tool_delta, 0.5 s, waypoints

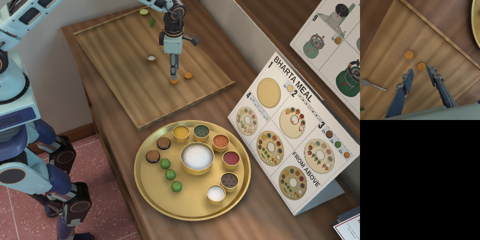R -28 1076 1084, -1 100 1, -10 1 -99, 43. Base. Camera 1151, -1 79 62, 100 1 0

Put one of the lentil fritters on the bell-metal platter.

R500502547500500500505 B500500500
